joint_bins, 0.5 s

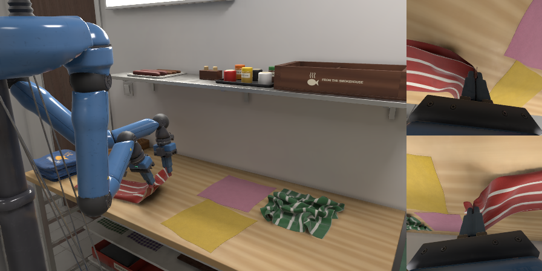R joints -25 -17 131 -16 -94 15, 384 -140 123, 41 -11 -91, -7 99 -15, 3. L joints -35 32 72 7 -100 -138, 518 -127 122, -2 -14 -99, 10 -99 14, 6. Torso joints 747. Base. Camera -562 -1021 724, 80 52 -30, 54 -84 -2

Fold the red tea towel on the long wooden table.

124 128 130 125 126 131 4 129 126 135 130 125 126 12 128 128 128 128
